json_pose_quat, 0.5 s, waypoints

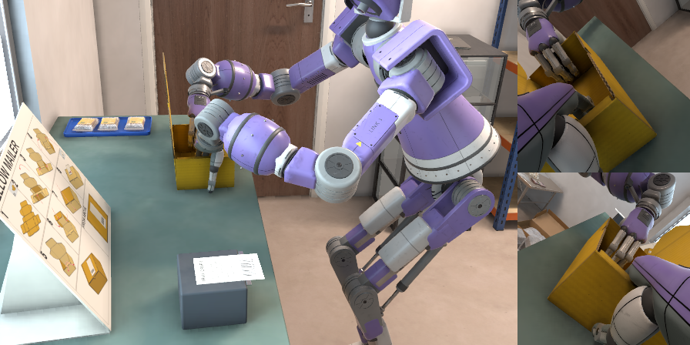R 550 -103 842, 15 25 -95, -2 97 26, 5, tips 15 38 122, 21 58 124, 4 58 124, -12 60 121. L 536 107 838, 11 1 -99, 0 100 1, 71, tips 15 -4 124, 21 -90 125, 4 -89 125, -13 -90 122. Base. Camera 613 1393 1480, -14 -89 -44, -99 14 2
{"right": {"position": [0.550, -0.103, 0.842], "rotation": [0.078, 0.001, 0.989, 0.129], "gripper": 0.005, "thumb": [0.015, 0.038, 0.122], "index": [0.021, 0.058, 0.124], "middle": [0.004, 0.058, 0.124], "ring": [-0.012, 0.060, 0.121]}, "left": {"position": [0.536, 0.107, 0.838], "rotation": [0.055, 0.001, 0.998, 0.003], "gripper": 0.071, "thumb": [0.015, -0.004, 0.124], "index": [0.021, -0.090, 0.125], "middle": [0.004, -0.089, 0.125], "ring": [-0.013, -0.090, 0.122]}, "base": [0.000, 0.000, 0.000]}

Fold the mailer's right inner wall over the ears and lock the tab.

{"right": {"position": [0.552, -0.099, 0.821], "rotation": [0.076, 0.001, 0.989, 0.131], "gripper": 0.000, "thumb": [0.016, 0.045, 0.120], "index": [0.020, 0.054, 0.123], "middle": [0.005, 0.055, 0.123], "ring": [-0.012, 0.059, 0.120]}, "left": {"position": [0.536, 0.109, 0.824], "rotation": [0.052, 0.003, 0.998, 0.024], "gripper": 0.069, "index": [0.022, -0.087, 0.126]}, "base": [0.000, 0.000, 0.001]}
